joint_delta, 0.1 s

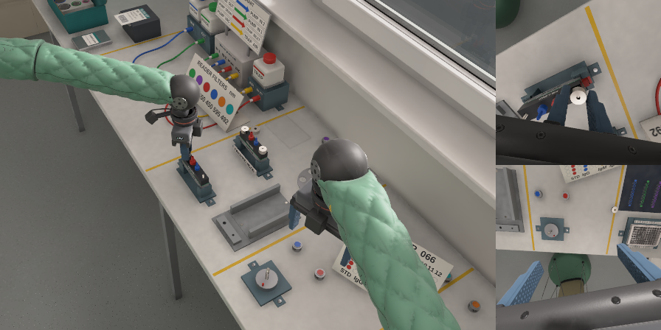R joints 122 55 -100 114 -67 97 -121, 656 -260 295, 0 0 -100, 0 -100 0, 110. L joints 111 47 -113 104 102 -79 -3, 780 240 86, 0 0 -100, 83 56 0, 26. Torso joints 506. Camera 154 -476 1072, 53 42 -74, 66 -75 4

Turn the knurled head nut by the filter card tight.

L516496479500510512782500
